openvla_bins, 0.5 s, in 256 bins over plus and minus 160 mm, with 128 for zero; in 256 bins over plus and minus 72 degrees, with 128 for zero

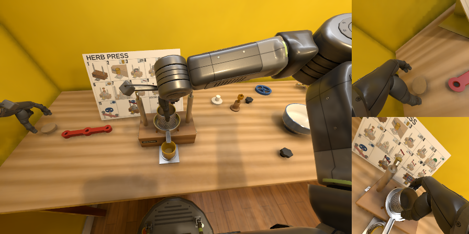R -36 -25 466, 0 66 75, -14 -74 65, 65, tips 15 6 125, 24 86 125, 7 86 125, -10 43 56, -22 42 51. L -598 19 546, -1 66 76, 14 75 -65, 85, tips 15 3 124, 24 -97 125, 7 -97 125, -10 -41 66, -21 -39 59. Base. Head -5 45. Camera 488, 1 -65 -76

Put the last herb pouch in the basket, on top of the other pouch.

128 128 128 128 128 128 174 127 109 130 129 138 129 128 138 129 128 128 128 128 128 128 131 140 137 128 128 128 195 128 124 128 128 134 128 128 133 128 128 128 128 128 128 128 128 128 128 128 128
